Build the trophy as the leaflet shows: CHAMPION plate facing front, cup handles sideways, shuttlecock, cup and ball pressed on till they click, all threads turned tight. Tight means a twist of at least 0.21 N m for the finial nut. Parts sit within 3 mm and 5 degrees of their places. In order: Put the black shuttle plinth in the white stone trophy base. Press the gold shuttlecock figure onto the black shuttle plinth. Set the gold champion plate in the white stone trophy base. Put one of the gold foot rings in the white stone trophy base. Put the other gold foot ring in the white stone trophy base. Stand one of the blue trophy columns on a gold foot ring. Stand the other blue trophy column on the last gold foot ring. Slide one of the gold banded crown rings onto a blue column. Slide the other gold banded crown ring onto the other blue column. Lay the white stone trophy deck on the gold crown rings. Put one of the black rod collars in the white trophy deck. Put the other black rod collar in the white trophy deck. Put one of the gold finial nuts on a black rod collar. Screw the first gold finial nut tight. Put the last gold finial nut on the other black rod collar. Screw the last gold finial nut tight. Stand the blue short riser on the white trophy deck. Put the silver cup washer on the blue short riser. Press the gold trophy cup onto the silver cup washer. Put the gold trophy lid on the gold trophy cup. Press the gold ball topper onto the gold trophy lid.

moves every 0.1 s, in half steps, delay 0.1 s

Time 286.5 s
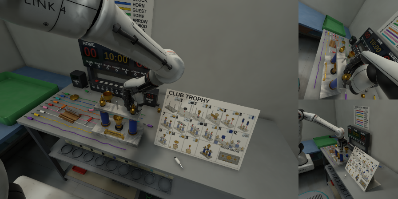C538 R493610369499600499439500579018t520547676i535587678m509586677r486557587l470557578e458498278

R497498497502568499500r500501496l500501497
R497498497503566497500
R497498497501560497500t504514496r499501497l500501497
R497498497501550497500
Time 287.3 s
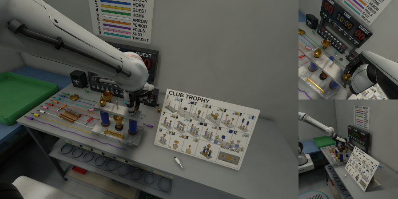C538 R493610369499600500521500598018t520547676i534587678m509586677r486560580l469559572e443494260

R497498499499528498500
R497498499499526498500
R498498501501526497500
R498498501499526498500
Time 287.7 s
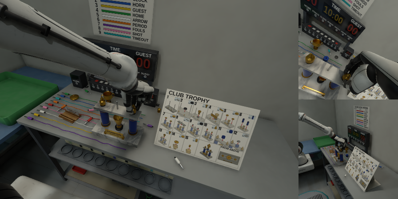C538 R493610369499600500541501591018t520547676i534587678m509586677r486561580l469559572e441494258

R498498501500528500500
R498500501500528500500
R498498501499528498500
R498498501499528498500
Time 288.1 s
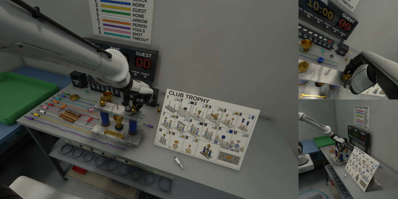C538 R493610369499600500559501581018t520547676i534587678m509586677r486561580l469559572e441494257

R498500501499536498500t505514496i498491497
R498498501500546500500
R498498501500554500500
R501498502499560498500
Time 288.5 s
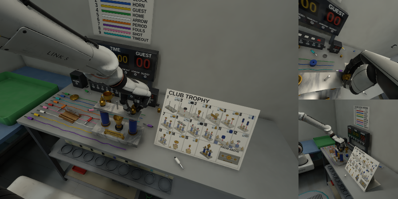C538 R492610369499600500579501561018t521547676i534587678m509586677r486561580l469559572e442494259

R499498503499564498500
R499498503499568498500
R501498504497568499500
R501498504498568501500
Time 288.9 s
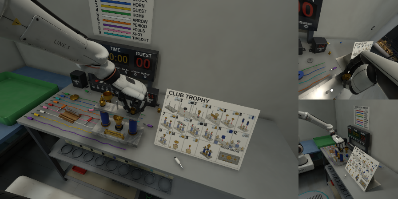C538 R492610369499600501597500524018t521547676i534587678m509585677r486561580l469559572e444495269

R501498504498568501500
R501498504498570501500
R503498503498568501500
R503498503500568500500
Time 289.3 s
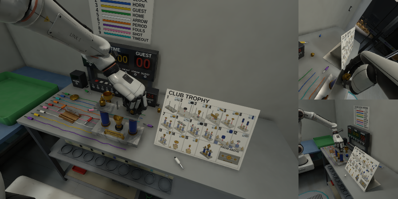C538 R492610369499600500594501466018t521546676i534587678m509585677r486561580l469559572e446498285

R503498503500568500500
R503498501498568501500
R504498500498566501500
R504498500500568500500t505515496i498492498m500495499
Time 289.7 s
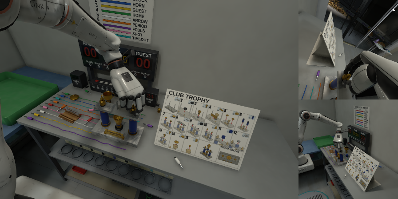C538 R492610369500600500564501423018t521546676i534586678m509585677r486561580l469559572e450504299

R504498500500560500500
R504498500500534500500
hold
hold
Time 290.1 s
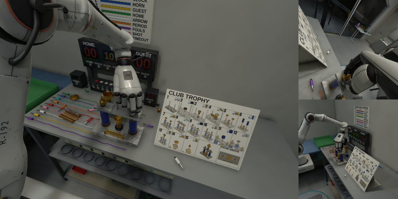C538 R492610370500600500529500404018t521547676i534587678m509586678r486561580l469559572e454509307

Rt503510497i499494498m500496498
R504496499t501502500i500499500m500499500
R504496499500492500500t500499500i500501500m500501500
R504498499500480500500t500499500i500502500m500502500
R504498499502454499500t500499500i500502500m500503500
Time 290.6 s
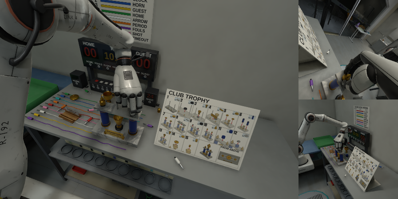C538 R492610370499600500531500405020t520545677i534588679m509586678r486561580l469559572e454509306

R501498497502430499500t500498500i500503500m500503500
R499496496500420500500t501495500i500505500m500505500r500499502l500499502
R499496496500418500500t501495500i500503500r500500505l501496504
R499496496502418499500t501497500m500503500r500498505l501497507
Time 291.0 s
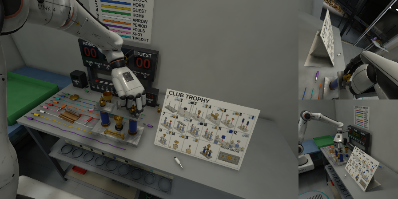C538 R493610370499600500570500429027t520542677i534591678m509590678r486561580l469559572e449503297

R499498496502420499500r500495506l501499505
R499496496502420499500t500501500r500496506l501500503
R499496496502418499500r500498505l501500502
R498496494502418499500r500500503l500500502
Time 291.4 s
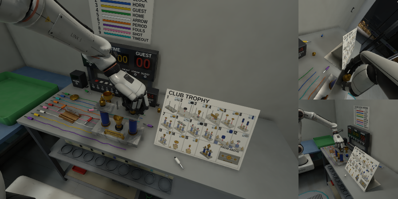C538 R492610370499600499599501483032t521539677i534593679m509593678r486556588l469556579e446497280

R500498494502420499500r500500503l500500502
R500498496502424499500r500500503l500500502
R500498496503428501500l501500502
R501496497503442501500r500501502l501500503
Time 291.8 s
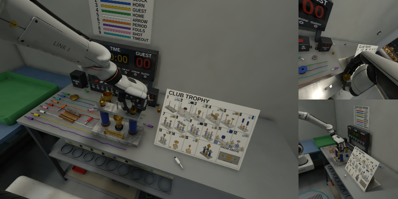C538 R492610369500600498590501544032t521540677i534593679m509593678r486556592l469556582e443494264

R501496497504458500500
R501496497504466500500
R501498497503468501500
R502496499501470502500
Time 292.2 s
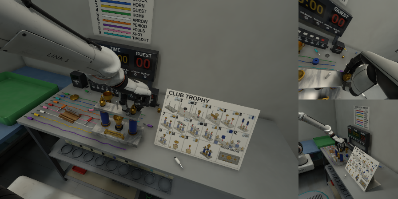C538 R492610369500600499568501573032t521540677i534593679m509593678r486557594l470556584e442494258

R502498499501472502500
R502498499502472499500
R503500497502474499500
R503500497501474502500
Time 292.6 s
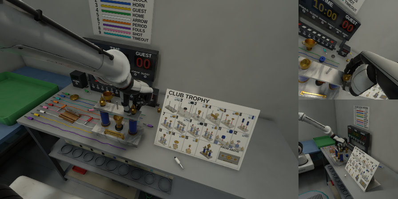C538 R492610369500600499549500587032t521540677i534593679m509593678r486557594l470556584e441494257

R502500499501474502500
R500498500501474502500
R499498498501472502500
R500498500501468502500
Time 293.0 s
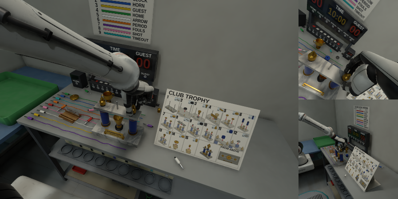C538 R493610369500600500531500595032t521540677i534593679m509593678r486557594l470556584e442494259

R502500499500464500500
R502500499500462500500
R502498499501460502500
R501500497499450503500
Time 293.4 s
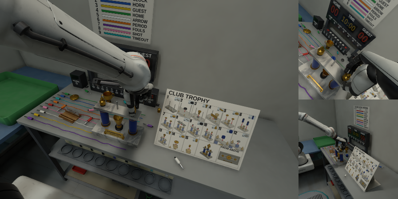C538 R493610369501600500504500600032t521540677i534593679m509593678r486557594l470556584e444494262

R502500499499440503500
R502500499499432503500
R502500499499424503500
R502500499499420503500
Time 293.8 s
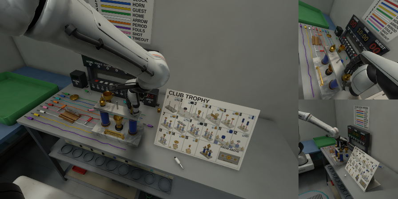C538 R493609369501600501461500592032t521540677i534593679m509593678r486557594l470556584e452496271

R502502499498418501500t500501500i500498500m500499500
R501502497496434501500t500505500i500493500m500494500
R501502497496458501500
R501500497496480501500t500505500i500493500m500494500
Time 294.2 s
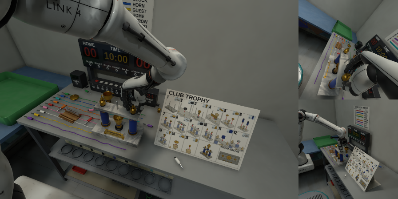C538 R493609370501600502418500557028t521541677i534590679m509591678r486557594l470556584e463500283

Rt500505500i499498499m500494500
Rt500501500m500499500
Rt500505498i499493498m500497498r500500499l500500499
Rt501511497i499490498m500495497r500500496l500500496
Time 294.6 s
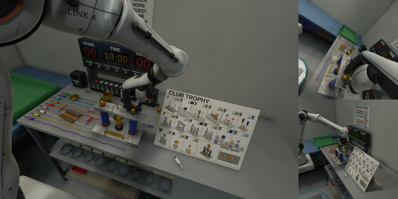C538 R493609370500600501413500549021t521545677i534588679m509586679r486557594l470556584e465501286

R500500496500518500500t501515496i499488497m500493497l501500496
R500500496500546500500r500500496l501501496
R500500494500562500500t502514496m500493498r500500496l501501496
R499500496502568499500m499493497r500500496
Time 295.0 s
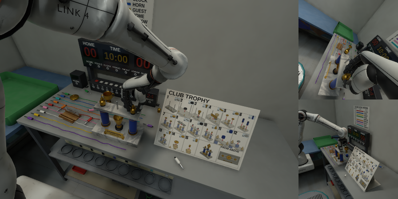C538 R493610370500600500422500563018t520547676i535586679m509586678r486557590l470556580e462500283

R499500496501568497500t504514496r500501496l500501497
R498498494501568497500r500501496l500501497
R499498496501568497500
R499500496501566497500t505514496r499501496l500501497
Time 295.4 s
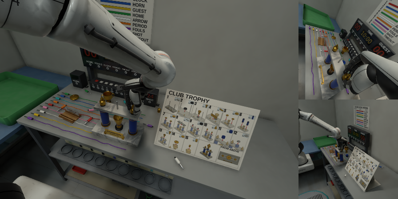C538 R493610369499600499464500593017t520547676i535586679m508585677r486558585l470558576e452496272

R499500496501560497500
R499500496501548497500
R497500497501540497500i497489497r500502498l500501499
R497500497501538497500
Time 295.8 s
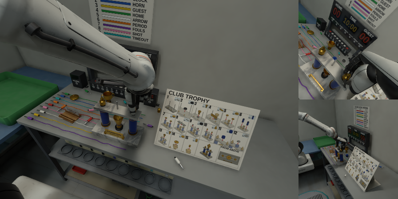C538 R493610369499600499507501600017t520547676i535586679m508585677r486558581l469559573e445494263

R499500498501534497500
R499500498501528497500r499502499
R499500498499526498500
R499500498499526498500
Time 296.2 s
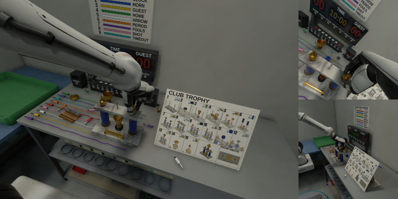C538 R493610369499600500533500595017t521547676i534586679m508585677r486560580l469560573e442494259

R497500499499526498500
R497500499499528498500
R499500498500528500500
R499500498500528500500
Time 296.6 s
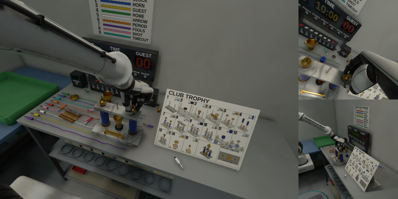C538 R493610369500600500551500586017t520547676i534586679m508585677r485561580l469560573e441494257

R499500498497528499500
R498500501497528499500
R498500501500538500500t505514496m500495498
R499500498500548500500
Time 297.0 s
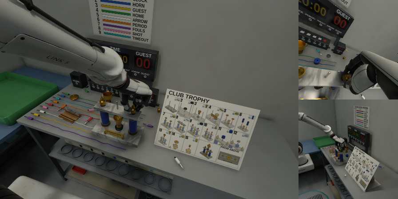C538 R492610369500600500568500573017t520547676i534586679m508585677r485561580l469560573e442494258

R500500500499554498500
R500500500497562499500
R499500503498566501500
R499500503498568501500
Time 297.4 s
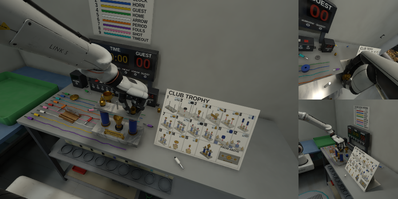C538 R492610369500600501592500539018t521546676i534586679m508584677r485561580l469560573e443494264

R501500502497568499500
R501500502497568499500
R501500502498568501500
R501500502499568503500
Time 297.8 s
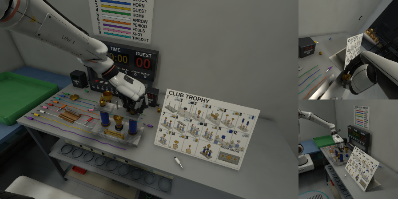C538 R492610369500600501599500488018t521546676i534585679m508584677r485561580l469560573e445496278

R501500502499568503500
R503500501499568503500
R503500501499568503500
R503500501499566503500
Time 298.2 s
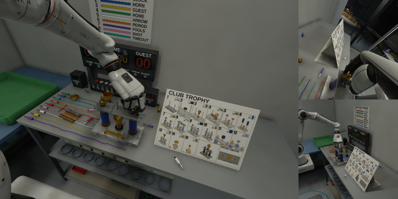C538 R492610369500600501580501440017t520546676i534585679m508584677r485561580l469560573e448501293

R503500501499568503500
R503500501499568503500
R503500501499554503500
R503500501499526503500
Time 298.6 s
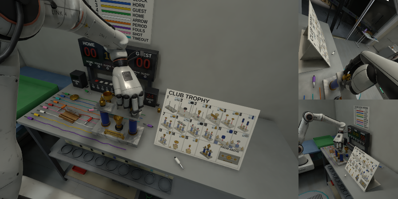C538 R492610370501600500540500408017t520546676i534585679m508584677r485561580l469560573e453507304

R502498499501506502500
R502498499
hold
Rt503509498i499495498m500498499
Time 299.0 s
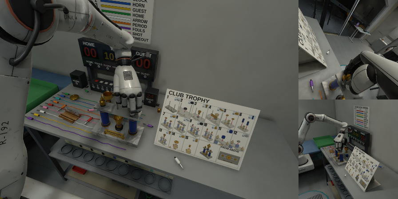C538 R492610370500600500529500404017t520546676i534585679m508585677r485561580l469560573e454509307

R502498499501500502500t500501500i500499500m500499500
R502498499501496502500t500499500i500501500m500501500
R502498499501488502500t500498500i500502500m500502500
R502500499501470502500t501498500i500502500m500502500
R499500498501442502500t501498500i500503500m500502500
R497498497500424500500t501495500i500507500m500506500r500499502l500499502
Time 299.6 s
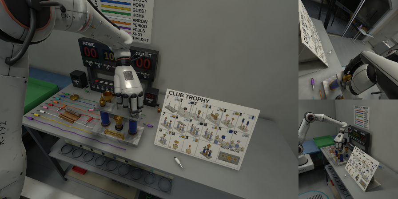C538 R493610370500600500539500408022t520544677i534587679m508588678r485561580l469560573e453508305

R496496495500420500500m501506500r500500505l501497507
R499498496500418500500t500498500i499503499m501504500r500498506l500498505
R499498496500418500500r501495507l501498507
R498496494502418499500r501496506l500500504
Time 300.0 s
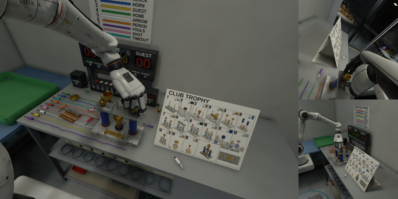C538 R493610370499600500584500446033t521539677i534594679m509594678r485560584l469557578e448501292

R498496494502418499500m500499500r500498505l501500502
R498498494503418501500r500500503l501500502
R498498494501418502500r500500503l501500502
R500498494502422499500r500501502
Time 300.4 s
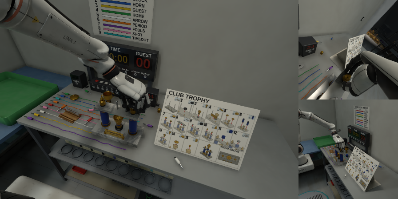C538 R493610369500600499600501506032t521540677i533593678m509593678r486556591l469557581e445495274

R500498496502426499500r500501502l500499502
R499498496503432501500
R501496497503450501500
R503496497503462501500
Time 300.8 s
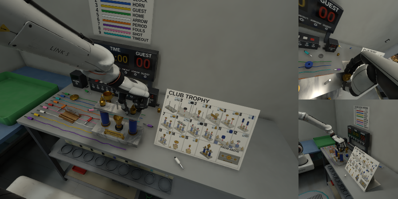C538 R492610369500600499581501559032t521540677i533593678m509593678r486557594l469556584e443494261

R501498497503468501500l501500500
R501498497503470501500
R501498497501470502500
R504498499501472502500
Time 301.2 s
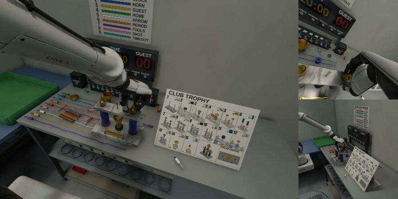C538 R492610369500600499561500579032t521540677i533593678m509593678r486557594l470556584e441494257

R504498499503474501500
R502500499501474502500
R499500498501474502500
R502500499501474502500
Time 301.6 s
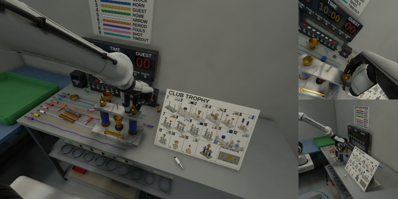C538 R493610369500600499543500590032t521540677i533593678m509593678r486557594l470556584e441494258

R502498499501474502500
R500498500501470502500
R499498498501466502500
R501500497501464502500
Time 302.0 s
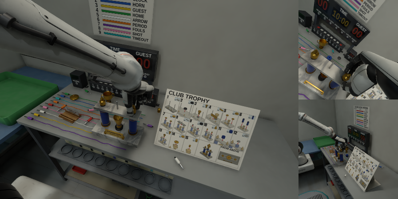C538 R493610369500600499523500597032t521540677i533593678m509593678r486557594l470556584e443494260

R502498499501464502500
R502500499501456502500
R502500499500444500500
R502500499500436500500
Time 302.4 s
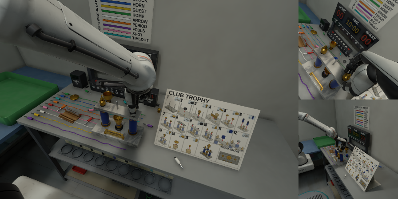C538 R493610369500600500493500600032t521540677i533593678m509593678r486557594l470556584e446495265

R502500499499430503500
R502500499497422503500
R502502499497418503500
R502502499497422503500t500503500i500498500m500497500
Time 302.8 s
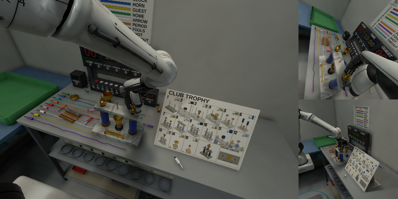C538 R493609369501600501443500582032t521540677i533593678m509593678r486557594l470556584e456497275

R502502499497446503500t500505500i500496500m500495500
R499500498496470501500i500496500m500495500
R499500496496486501500t500505500i500496500m500495500
R500500496498496501500t500504500i500501500m500495500
